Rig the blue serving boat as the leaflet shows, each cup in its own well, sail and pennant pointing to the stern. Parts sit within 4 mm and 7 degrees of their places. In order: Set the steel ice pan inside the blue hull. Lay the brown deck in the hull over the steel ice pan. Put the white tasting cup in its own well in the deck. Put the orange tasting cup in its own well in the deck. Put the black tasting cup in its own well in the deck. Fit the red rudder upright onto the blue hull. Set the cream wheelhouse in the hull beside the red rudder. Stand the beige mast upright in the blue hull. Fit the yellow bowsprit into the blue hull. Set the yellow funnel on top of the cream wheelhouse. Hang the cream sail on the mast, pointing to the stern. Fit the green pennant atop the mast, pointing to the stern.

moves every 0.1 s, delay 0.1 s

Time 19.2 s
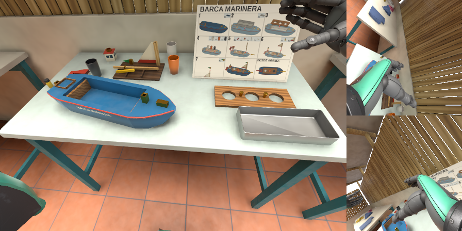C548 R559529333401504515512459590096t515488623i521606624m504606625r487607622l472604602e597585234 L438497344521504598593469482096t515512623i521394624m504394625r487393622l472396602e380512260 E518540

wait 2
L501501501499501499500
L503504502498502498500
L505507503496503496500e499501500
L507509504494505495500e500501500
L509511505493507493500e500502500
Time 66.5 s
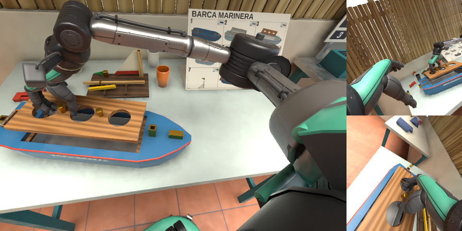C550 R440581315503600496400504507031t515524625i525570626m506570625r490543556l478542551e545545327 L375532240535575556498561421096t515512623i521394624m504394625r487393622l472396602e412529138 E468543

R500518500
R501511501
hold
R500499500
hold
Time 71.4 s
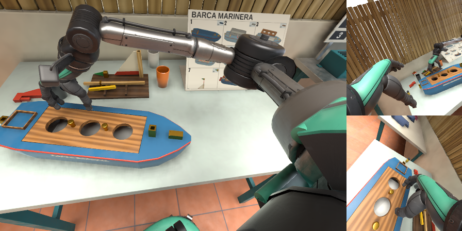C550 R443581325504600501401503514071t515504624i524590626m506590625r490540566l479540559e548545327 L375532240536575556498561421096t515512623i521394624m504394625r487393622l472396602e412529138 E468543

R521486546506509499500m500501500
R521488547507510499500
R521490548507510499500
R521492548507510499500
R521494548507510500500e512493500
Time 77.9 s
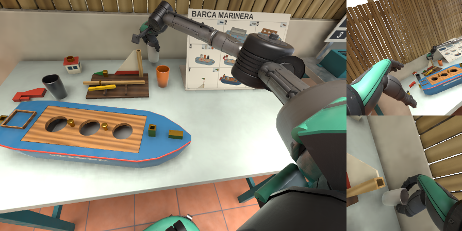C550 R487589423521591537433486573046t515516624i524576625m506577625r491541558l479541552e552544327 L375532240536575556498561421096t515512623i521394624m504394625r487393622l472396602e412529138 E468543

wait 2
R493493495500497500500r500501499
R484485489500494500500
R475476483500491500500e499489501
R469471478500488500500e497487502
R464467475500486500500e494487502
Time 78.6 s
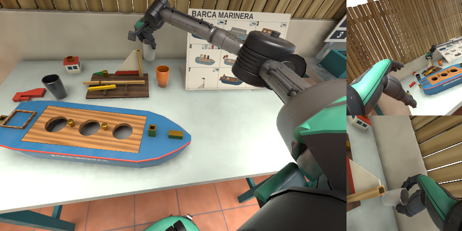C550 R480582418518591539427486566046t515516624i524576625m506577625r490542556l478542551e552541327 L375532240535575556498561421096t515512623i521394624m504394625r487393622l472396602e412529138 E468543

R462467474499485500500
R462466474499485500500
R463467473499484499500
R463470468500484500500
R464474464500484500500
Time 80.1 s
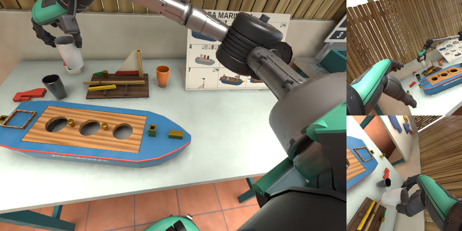C550 R431559357485591539401488490046t515516624i524576625m506577625r490542556l478542551e542536328 L375532240536575556498561421096t515512623i521394624m504394625r487393622l472396602e412529138 E468543

R496511444499484500500
R499512445499484500500
R501513446499484499500
R501512448499485499500
R501513459500488500500e500505499
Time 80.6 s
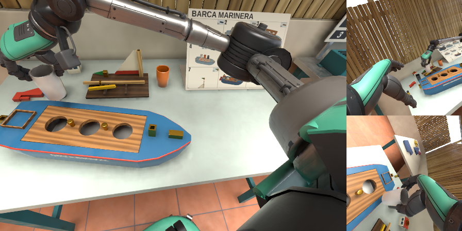C550 R428565329475591533408488463046t515516624i524576625m506577625r490542556l478542551e543541327 L375531240536575556498561421096t515512623i521394624m504394625r487393622l472396602e412529138 E468543

R501514471500492500500
R501516485499496500500
R500517494
R500510500
hold
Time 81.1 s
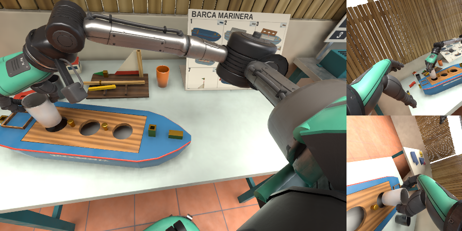C550 R428573315471591529413488452046t515516624i524576625m506577625r490542556l478542551e543544327 L375532240536575556498561421096t515512623i521394624m504394625r487393622l472396602e412529138 E468543

Rt503529493r500501499l500500499
hold
hold
hold
R501502501501500500500
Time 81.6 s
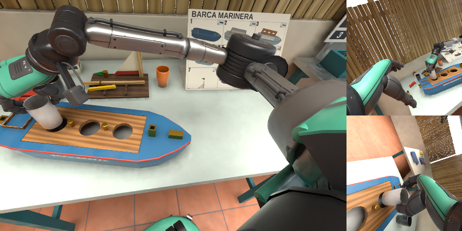C550 R428574315471591529413488452046t516515624i524576625m506577625r490543556l478542551e543545327 L375532240536575556498561421096t515512623i521394624m504394625r487393622l472396602e412529138 E468543

R502504501
R502505501501500499500
R501506501
R500508500
R500512500
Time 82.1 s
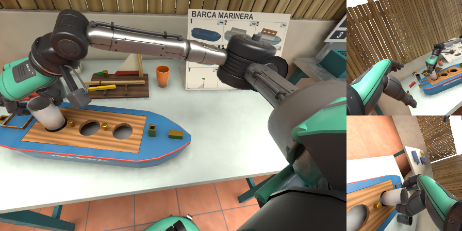C550 R429576316472591530413489452046t516515624i524576625m506577625r490543555l478542551e544545327 L375532240536575556498561421096t515512623i521394624m504394625r487393622l472396602e412529138 E468543

R501515500
R501517500
R500518500
R500518500
R500517499
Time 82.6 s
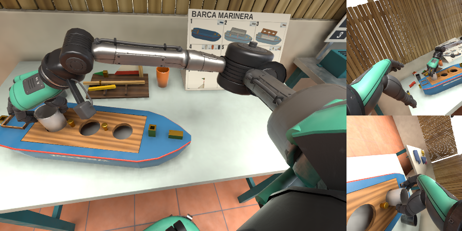C550 R429584316472591530413490452046t516515624i524576625m506577625r490543555l478542551e544549326 L375532240535575556498561421096t515512623i521394624m504394625r487393622l472396602e412529138 E468543

R500514500
R501509500
hold
hold
R500500500
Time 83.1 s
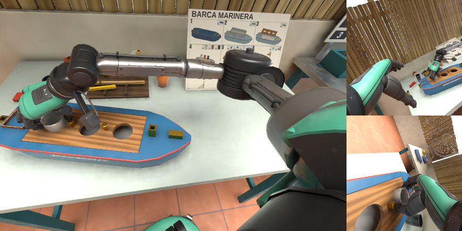C550 R429590316472591530413490452046t516515624i524576625m506577625r490543555l478542551e545552325 L375532240536575556498561421096t515512623i521394624m504394625r487393622l472396602e412529138 E468543

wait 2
Rt500515498i499492499m500493499
Rt501500500i500499500m500499500
Rt500499500i500501500m500501500
Rt500499500i500502500m500502500
Rt500499500i500502500m500502500
Rt500498500i500503500m500503500
Rt500493500i500507500m500507500r500498504l500499503
Rt499495500r500499503
Rm500504500r500498507l501498506
Ri499502500r500499504l501499503
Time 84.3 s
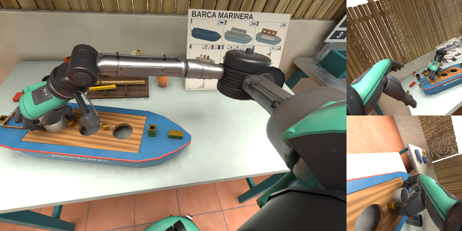C550 R429590316472591530413490452061t516508625i524584625m506585625r490542558l478541553e545552325 L375532240536575556498561421096t515512623i521394624m504394625r487393622l472396602e412529138 E468543

hold
Rt500501500r500500502l500500502
R501496499r500500502l500500503
R502490498l500500502
R503483497r500500502l500500502
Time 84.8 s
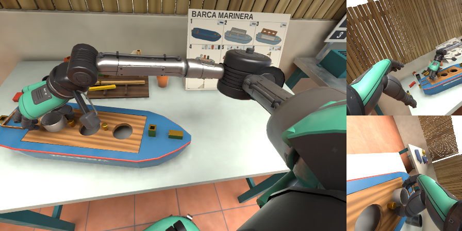C550 R429589316472591530413490452063t515508625i523585625m506586625r490541564l478540558e545552325 L375532240536575556498561421096t515512623i521394624m504394625r487393622l472396602e412529138 E468543

R503478497r500500502e502488503
R503479497
R502483497
R502490497
R501494499
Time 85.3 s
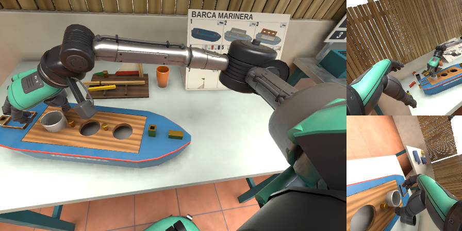C550 R430580314472591530413490452062t515508625i523585625m506586625r490541566l478539559e545547326 L375532240536575556498561421096t515512623i521394624m504394625r487393622l472396602e412529138 E468543

hold
hold
R500500500
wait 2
R507500507500501500500t500494500i500506500m500506500
R516501516500502500500t500493500i500507500m500507500
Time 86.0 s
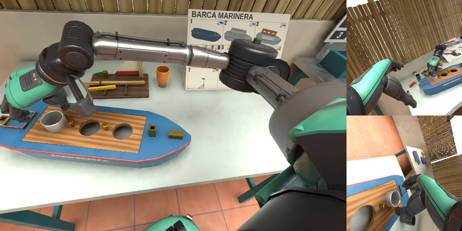C550 R431579315473591530413490452064t515507625i523587625m506587625r490541566l478540559e547547327 L375532240536575556498561421096t515512623i521394624m504394625r487393622l472396602e412529138 E468543

R526502527500504499500
R532502533501505499500
R536503537501505498500
R538503539500505498500e536494496
R539503540500506498500e535493495
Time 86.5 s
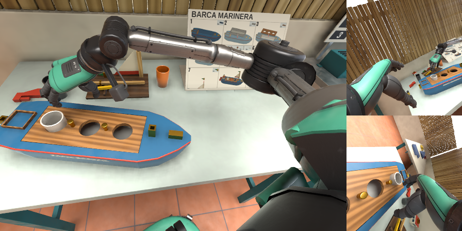C550 R448580332477592533409492459076t515501625i523592625m506592625r490541566l478540559e563546326 L375532240536575556498561421096t515512623i521394624m504394625r487393622l472396602e412529138 E468543

R539502541501506498500e534495493
R539503540501506498500e530497492
R538502540501506498500e527495492
R538503540500506498500e524495492
R538503540500506498500e521494492
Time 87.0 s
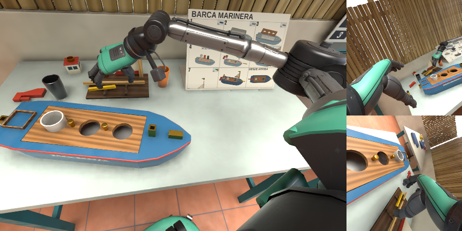C550 R466581351482592536405494468076t515501625i523592625m506592625r490541566l478540559e576544322 L375532240536575556498561421096t515512623i521394624m504394625r487393622l472396602e412529138 E468543

R539503541501506498500
R539503541501506498500
R539503540501506498500
R538503540501506498500
R536503537501505498500
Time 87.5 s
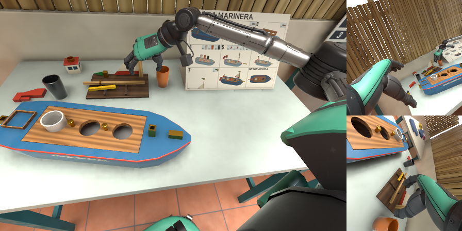C550 R489583374489592539402498479076t515501625i523592625m506592625r490541566l478540559e586542318 L375532240535575556498561421096t515512623i521394624m504394625r487393622l472396602e412529138 E468543

R532502534501505499500
R524501525500504499500
R517501517500503499500
R509500509
hold
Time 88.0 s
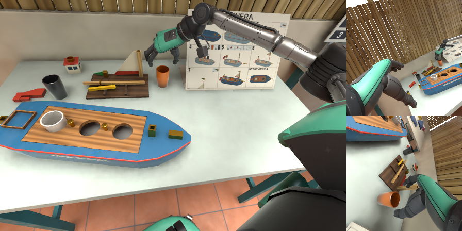C550 R500584385493592539401499485076t515501625i523592625m506592625r490541566l478540559e588542317 L375532240535575556498561421096t515512623i521394624m504394625r487393622l472396602e412529138 E468543

R500500500
hold
hold
R500509502
R500518504501500499500
R500522505
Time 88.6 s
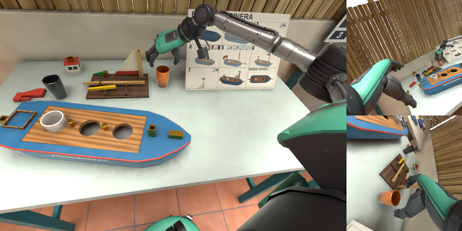C550 R501588386494591540401500485076t515501625i523592625m506592625r490541566l478540559e587543317 L375532240535575556498561421096t515512623i521394624m504394625r487393622l472396602e412529138 E468543

R499519505
R499518505e496502502
R500515504
R500509502
hold
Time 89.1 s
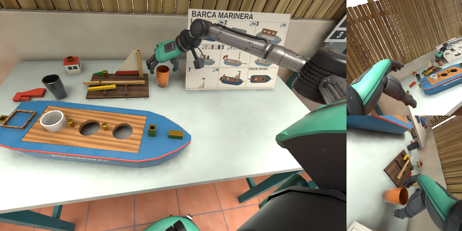C550 R500596389494591540401500485076t515501625i523592625m506592625r490541566l478540559e586545318 L375532240536575556498561421096t515512623i521394624m504394625r487393622l472396602e412529138 E468543

hold
hold
R500499500t500504500i500495500m500495500
hold
Rt500504500i500495500m500495500
Rt500504500i500495500m500495500
